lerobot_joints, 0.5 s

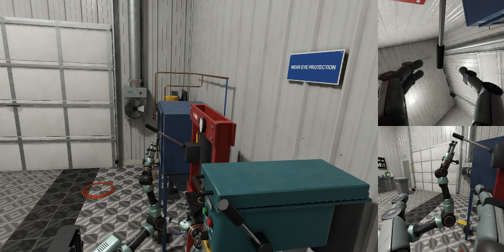R joints 96 -23 57 -79 83 -120, 404 164 135, -48 87 15, 88 48 4, 126, tips 0 -75 146, 12 74 147, -12 75 147. L joints 106 37 90 -23 -45 -52, 283 596 360, 15 62 77, -33 77 -55, 70, tips 0 44 146, 12 -43 146, -12 -43 147. Torso joints 142. Camera 252 -924 901, 19 95 -25, 98 -18 4
{"right_j1.pos": 96.3, "right_j2.pos": -22.5, "right_j3.pos": 57.4, "right_j4.pos": -79.3, "right_j5.pos": 83.0, "right_j6.pos": -119.6, "right_grip.pos": 100, "right_thumb_x.pos": 0.0, "right_thumb_y.pos": -75.0, "right_thumb_z.pos": 145.6, "right_index_x.pos": 11.5, "right_index_y.pos": 74.1, "right_index_z.pos": 146.7, "right_middle_x.pos": -11.5, "right_middle_y.pos": 74.5, "right_middle_z.pos": 146.6, "left_j1.pos": 106.3, "left_j2.pos": 36.8, "left_j3.pos": 89.6, "left_j4.pos": -23.1, "left_j5.pos": -45.4, "left_j6.pos": -51.9, "left_grip.pos": 56, "left_thumb_x.pos": 0.0, "left_thumb_y.pos": 44.4, "left_thumb_z.pos": 145.7, "left_index_x.pos": 11.5, "left_index_y.pos": -42.6, "left_index_z.pos": 146.4, "left_middle_x.pos": -11.5, "left_middle_y.pos": -42.9, "left_middle_z.pos": 146.6, "t1.pos": 141.7}

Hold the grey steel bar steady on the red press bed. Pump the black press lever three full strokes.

{"right_j1.pos": 96.2, "right_j2.pos": -22.6, "right_j3.pos": 57.4, "right_j4.pos": -79.3, "right_j5.pos": 83.0, "right_j6.pos": -119.6, "right_grip.pos": 100, "right_thumb_x.pos": 0.0, "right_thumb_y.pos": -74.4, "right_thumb_z.pos": 145.6, "right_index_x.pos": 11.5, "right_index_y.pos": 74.0, "right_index_z.pos": 146.8, "right_middle_x.pos": -11.5, "right_middle_y.pos": 74.4, "right_middle_z.pos": 146.7, "left_j1.pos": 104.9, "left_j2.pos": 37.3, "left_j3.pos": 91.6, "left_j4.pos": -23.2, "left_j5.pos": -46.5, "left_j6.pos": -51.2, "left_grip.pos": 56, "left_thumb_x.pos": 0.0, "left_thumb_y.pos": 43.8, "left_thumb_z.pos": 146.1, "left_index_x.pos": 11.5, "left_index_y.pos": -43.0, "left_index_z.pos": 146.4, "left_middle_x.pos": -11.5, "left_middle_y.pos": -42.7, "left_middle_z.pos": 146.7, "t1.pos": 141.7}
